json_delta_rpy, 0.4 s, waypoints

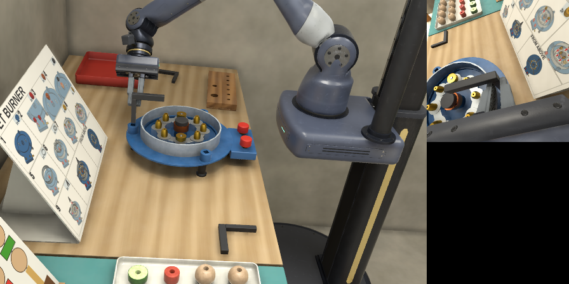R 585 80 140, 0 71 -71, 100 0 0, 11. Base. Camera 486 1201 701, -9 -86 -51, -99 4 11

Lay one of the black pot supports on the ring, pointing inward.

{"arm": {"position": {"x": 0.5, "y": 0.2, "z": -12.4}, "rotation": {"roll": 0.3, "pitch": -0.3, "yaw": 0.5}, "grip": 0.00}}
